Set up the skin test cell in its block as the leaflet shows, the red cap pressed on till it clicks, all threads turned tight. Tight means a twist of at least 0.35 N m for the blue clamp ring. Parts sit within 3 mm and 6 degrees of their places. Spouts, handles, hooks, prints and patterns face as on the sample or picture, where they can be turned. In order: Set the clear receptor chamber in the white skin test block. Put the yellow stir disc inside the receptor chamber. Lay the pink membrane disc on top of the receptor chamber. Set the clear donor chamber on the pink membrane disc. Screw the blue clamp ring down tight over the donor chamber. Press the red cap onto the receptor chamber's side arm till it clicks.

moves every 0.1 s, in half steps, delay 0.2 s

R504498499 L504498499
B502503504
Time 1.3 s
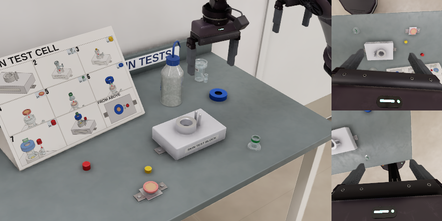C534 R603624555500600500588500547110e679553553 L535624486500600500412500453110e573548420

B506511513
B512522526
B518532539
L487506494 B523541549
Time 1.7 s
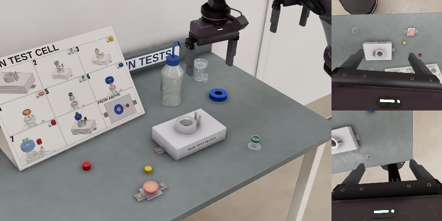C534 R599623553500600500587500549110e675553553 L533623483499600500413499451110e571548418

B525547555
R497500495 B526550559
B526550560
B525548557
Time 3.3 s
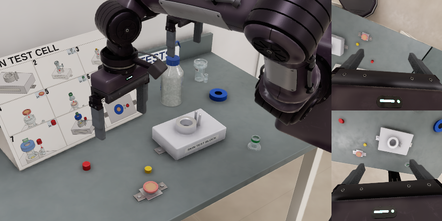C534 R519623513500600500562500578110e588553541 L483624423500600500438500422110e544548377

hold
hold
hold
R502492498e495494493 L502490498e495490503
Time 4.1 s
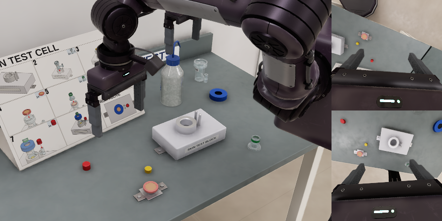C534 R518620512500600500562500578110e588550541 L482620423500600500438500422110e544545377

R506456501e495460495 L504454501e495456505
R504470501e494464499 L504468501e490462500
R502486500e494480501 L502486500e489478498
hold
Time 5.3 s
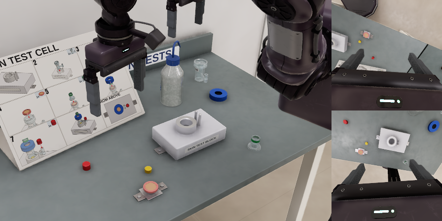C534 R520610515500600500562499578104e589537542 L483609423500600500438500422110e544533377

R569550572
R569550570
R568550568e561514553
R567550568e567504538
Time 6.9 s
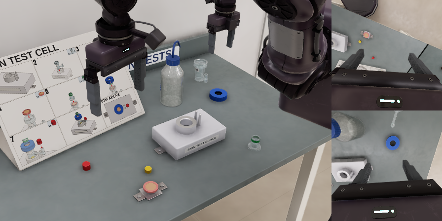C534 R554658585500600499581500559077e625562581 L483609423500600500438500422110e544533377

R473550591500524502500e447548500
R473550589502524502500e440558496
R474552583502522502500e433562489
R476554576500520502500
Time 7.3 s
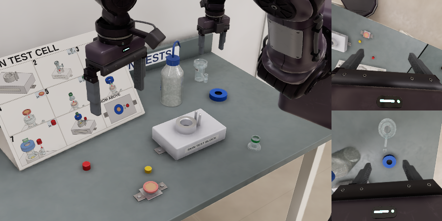C534 R549670606500600499590500544077e616572582 L483609423500600500438500422110e544533377

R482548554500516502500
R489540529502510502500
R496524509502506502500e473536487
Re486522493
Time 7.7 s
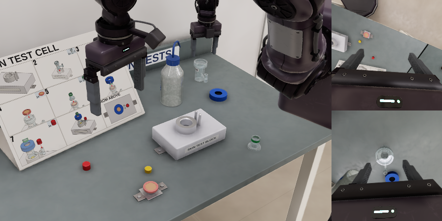C534 R545680620500600499595500532077e602585579 L483609423500600500438500422110e544533377

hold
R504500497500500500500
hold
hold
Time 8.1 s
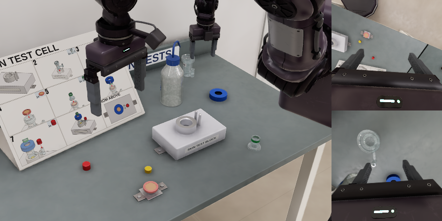C534 R544684622500600500596500530077e600589578 L483609423500600500438500422110e543532376

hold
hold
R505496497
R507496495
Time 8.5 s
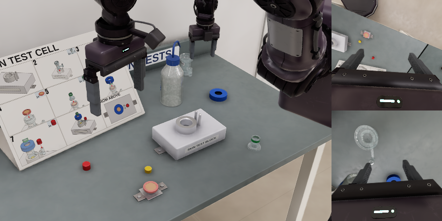C534 R544684622500600500596500529077e600589577 L483609423500600500438500422110e543532376

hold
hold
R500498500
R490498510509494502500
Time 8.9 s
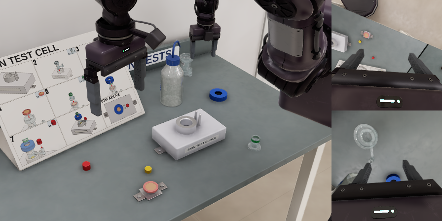C534 R544683622500600500596500529077e601589578 L483609423500600500438500422110e543532376

R478500521517488505500
R471500526520484508500
R467500529522482510500
R467498531522482510500
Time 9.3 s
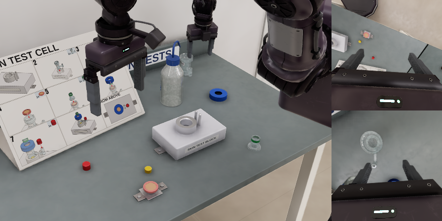C534 R540684625497600508594500535077e600589577 L483609423500600500438500422110e543532376

R467498529522484510500
R470500524518486511500
R476500521514488509500
R488498513509492506500
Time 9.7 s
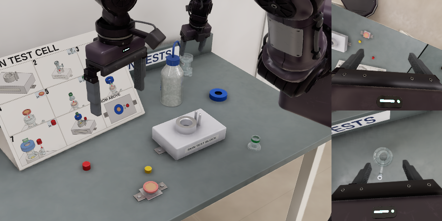C534 R532684632488596523588500547077e600589578 L483609423500600500438500422110e543532376

hold
hold
hold
R500520498
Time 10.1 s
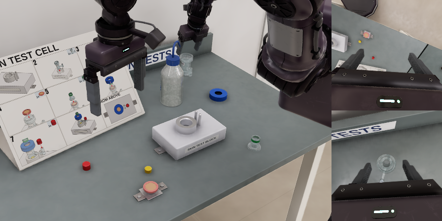C534 R529684634483595528586500551077e601590578 L483609423500600500438500422110e543532376

R498540498
R500542498
R502530500
R504514497
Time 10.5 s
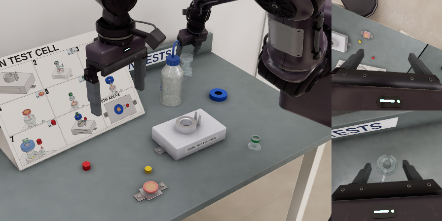C534 R529688634483595528586500551077e599593577 L483609423500600500438500422110e543532376

hold
hold
R506498499500500500474
hold
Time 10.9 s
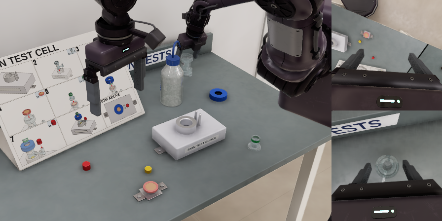C534 R528693634483595528586500551077e598596576 L483609423500600500438500422110e543532376

hold
hold
hold
hold
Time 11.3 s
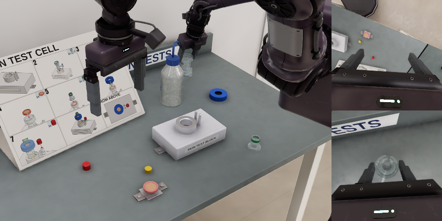C534 R529693634483595528586500551053e597596576 L483609423500600500438500422110e543532376

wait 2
R504476497500494500500
R505450493500486500500e515460513
R511426482500474500500
R520414466500464500500
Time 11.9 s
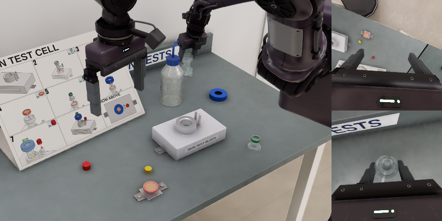C534 R529691634483595527585500553053e598595576 L483609423500600500438500422110e543532376

R528418446500460500500
R535432430500460500500
R541450419500460500500e578458513
R544464412498458500500e573466508
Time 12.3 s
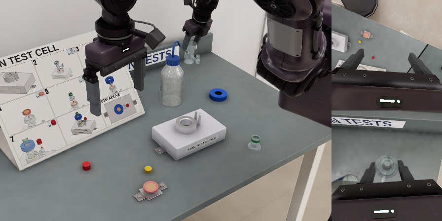C534 R532674627477595523569500572053e612580583 L483609423500600500438500422110e544532376

R547478407498458500500e570480504
R547486405500458500500
R542488402500458500500e560512503
R535486399500460500500e547512501
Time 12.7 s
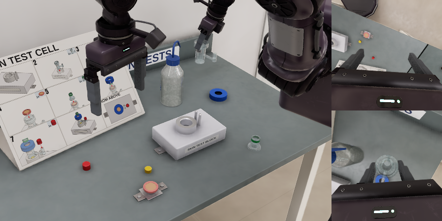C534 R541666608470594514544500590053e631573585 L483609423500600500438500422110e543532376

R527488397500460498500e526504499
R516488395500458498500e510496498
R503488393498458500500e496492499
R491488394498460500500e478488500
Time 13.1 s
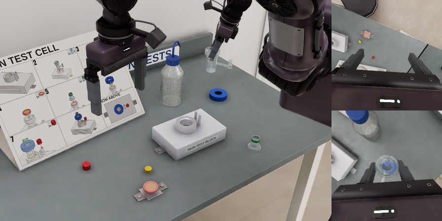C534 R549663586468594505513499599053e642574585 L483609423500600500438500422110e543532376

R480488398500460500500e453484499
R470488400500458500500e438482498
R461488404500458500500e425484494
R453488405500460500500e416484490
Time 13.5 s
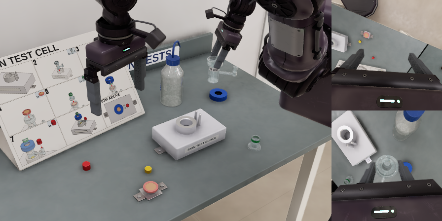C534 R547661563468595495482499598053e638571585 L483609423500600500438500422110e543532377

R449492408498460500500e411486483
R450496410498460500500
R452506412500460500500
R453518416500460500500
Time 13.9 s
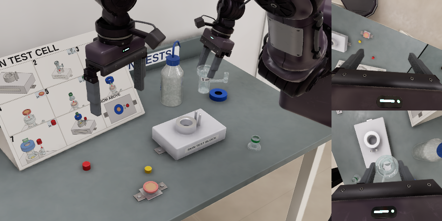C534 R537659542471595485452500588053e620568582 L483609423500600500438500422110e543532376

R462538432500462500500e418514467
R474550450498466500500e435520472
R487546474498476502500
R498534492500486502500
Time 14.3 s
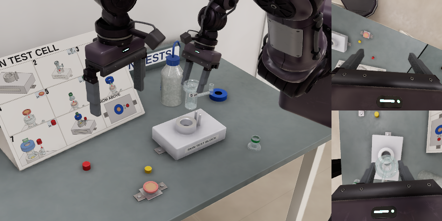C534 R526664523478595477428500569053e601569576 L483609423500600500438500422110e543532376

R506516501500494502500
hold
R504498501500500500500
hold
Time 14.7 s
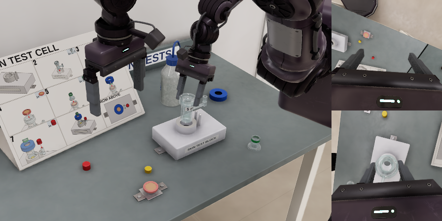C534 R524672520481595474419500559053e595573573 L483609423500600500438500422110e543532376

hold
R500502502
R503508504
R505514503
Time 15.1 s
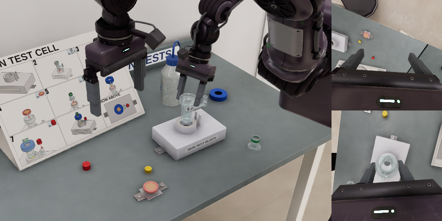C534 R524672520481595474419500559053e595573573 L483609423500600500438500422110e543532376

R504520501
R502524500
R502526500
R504522499
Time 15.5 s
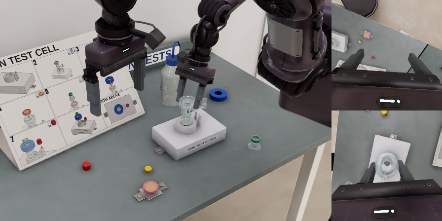C534 R524675520481595474419500559053e595575573 L483609423500600500438500422110e543532376

R504514501
R504506501
hold
hold
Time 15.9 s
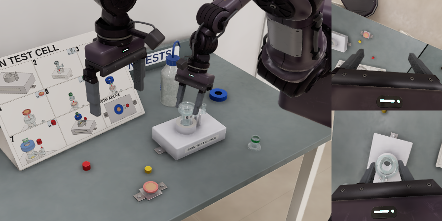C534 R524680520481595474419500559053e594578573 L483609423500600500438500422110e543532376

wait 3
R502498502
R501498504
hold
hold
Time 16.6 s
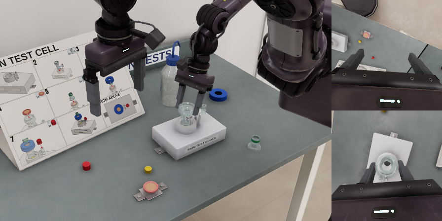C534 R524681520481595474419500559053e594578573 L483609423500600500438500422110e543532376

hold
L504500499
L501504496502498500500
L498512492506494499500
L495520487510492500500
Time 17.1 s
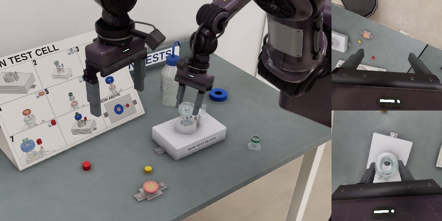C534 R524681521481595474419500559053e594578573 L483609423500600500438500422110e543532376

L493528485512490500500e488538468
L493538485514488497500e481548465
L492550489515488495500e479556463
L493560495517488495500e475564464
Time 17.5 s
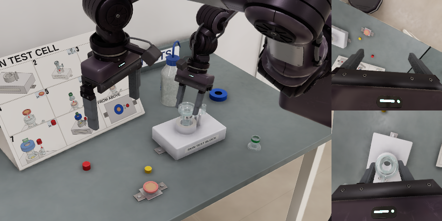C534 R524681521481595474419500559053e594578573 L481615420501600508443507418110e542538371

L497570505517490493500e471572465
L501578516516492491500e466580470
L504588530515492491500e459590478
L509592545514496489500e451592489
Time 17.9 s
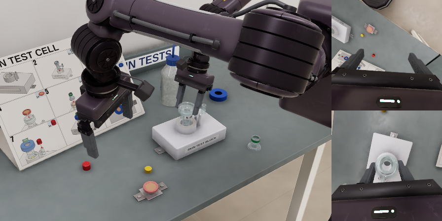C534 R524680521481595474419500559053e594578573 L479630419505597522451522415110e538552362

L516594560512500487500e445588503
L521592573508504488500e440588514
L527588584504508491500e434584529
L532582591503512493500e433574542
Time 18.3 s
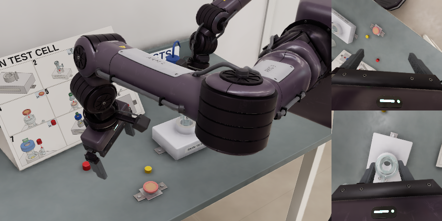C534 R524681521481595474419500559053e594578573 L480651430514594532456534417110e528571360

L536574591499516496500e434568550
L536564589496518499500e433558562
L537556584493520504500e436542570
L534548577489522508500e441522575
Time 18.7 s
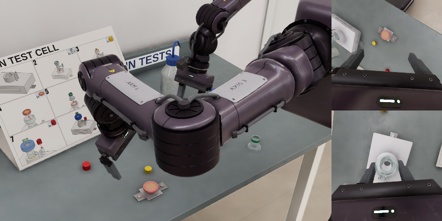C534 R524681521481595474419500559053e594578573 L487669450522593530449538422110e514588368

L527540564488524511500e444510580
L521534553486522513500e454502576
L512528542485520517500e461496573
L506522531487520519500e467490572
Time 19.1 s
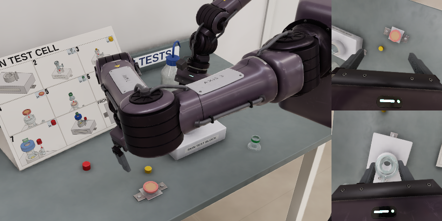C534 R524681521481595473419500559053e594578573 L493680467521596518434528430110e501594384

L501516524487518519500e474484564
L495512517489516516500e479484559
L492506512491512516500e485484548
L492502510493510514500e489486539
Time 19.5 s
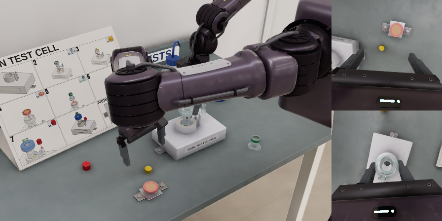C534 R524681521481595474419500559053e594578573 L493685473509599506422511438110e494591399

L495502507494508509500e492490532
L496500503497504507500
hold
hold
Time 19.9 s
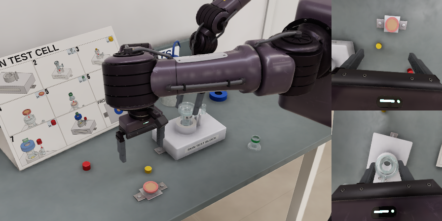C534 R524681521481595474419500559053e594578573 L491686475501600500418501443110e492588407

hold
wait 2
L504498501
L506498501
hold
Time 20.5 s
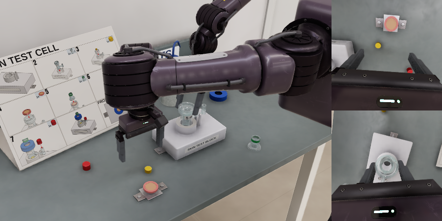C534 R524681521481595474419500559053e594578573 L491686475500600501417500444110e492588407

hold
R502500502500498500514
hold
hold
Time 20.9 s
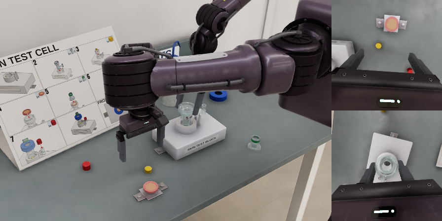C534 R524681521481595473419501559053e594578573 L491686475500600501417500444110e492588407

R502500502502500502500
hold
hold
R506496499
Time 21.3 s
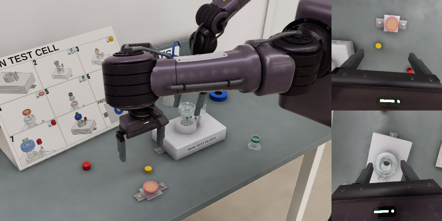C534 R524681521481595474419500559067e593578573 L491686475500600500417500444110e492588407

R506480499
R507458503e508474500 L504498499498500500460
R531452522505500497500e524462508 L507510505498502500460
R561460549511500492500e544462518 L513528514500506500460
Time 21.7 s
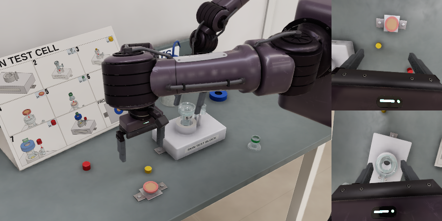C534 R524678521481595474419500559067e594577573 L491686475500600500417500444110e492588407

R581476568511500492500e560468523 L518546521500510500500e494516540
R588488574513500491500e564476524 L522560528500512500460
R590494576512500489500e563480520 L522556526500510502460
R588496574512500489500e562484516 L516542517500506502467
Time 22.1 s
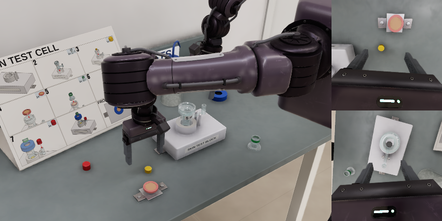C534 R537671532486597481419499559067e604569577 L493694479500600500414500448083e491590412

R588496572513500491500e571492517 L507522507500504500500
R587496570513500491500e575510518 L504506501
R587496570512500489500e577528519 L504498499
R585496571512500489500e572528512
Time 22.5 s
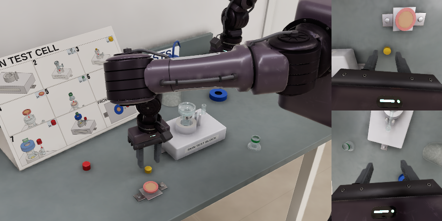C534 R556670549492599490419499559067e620565582 L496702482500600499412500452043e490595419

R573498559511500492500e560512504
R551498543509500494500
R527496523
R509498506
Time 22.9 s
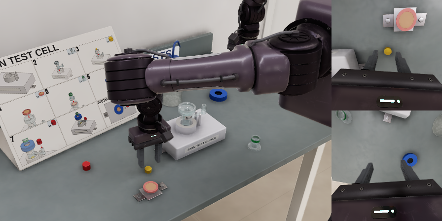C534 R573669563498600498419500559067e638570584 L496702482500600499412500452043e490595419

hold
hold
hold
hold
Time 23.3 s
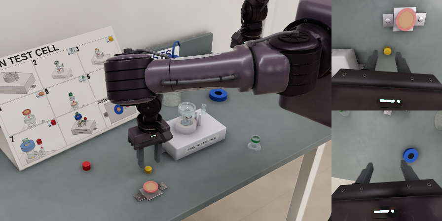C534 R575669565499600500419500559067e641570584 L496702482500600499412500452043e490595419

L502498498
hold
R501498496 L499498496
hold
hold
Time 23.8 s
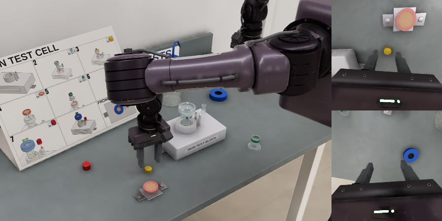C534 R575669565499600500419500559067e641570584 L496702482500600499412500452043e490595419

hold
L502514500
L500530500
L500530498
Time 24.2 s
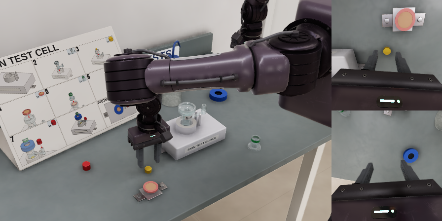C534 R575669565499600500419500559067e641570584 L496702482500600499412500452043e490595419

L500520498
L500510498
hold
hold
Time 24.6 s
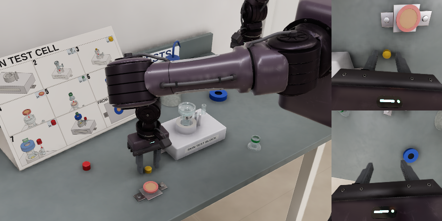C534 R575669565500600500419500559067e641570584 L495708482500600499412500452043e491598420

L502498500500500500475
L502498500
hold
hold
hold
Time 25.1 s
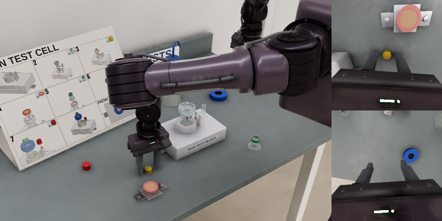C534 R575669565499600500419500559067e641570584 L496708482500600499412500452035e491598421

hold
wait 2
L502474500
L507446505500502500500
L518426521
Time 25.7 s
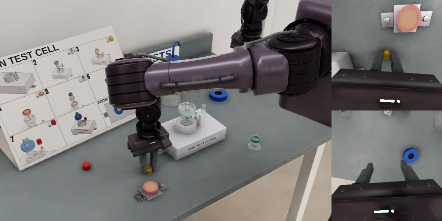C534 R575669565499600500419500559067e641570584 L496707482500600499412500452020e491598421

L530416537500504500500e496466521
L541416553500506500500e497462547
L549426562500504500500e499466565
Re496502501 L556436568500504500500e505460576
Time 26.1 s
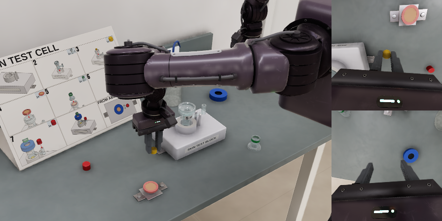C534 R575669565500600500419500559067e641570584 L500691488500600500411500455020e490592421

L559442574500504500500e514448589
L559446574500504500500e522446591
L557454574500506500500e530450590
R502498498 L557468572e536468589
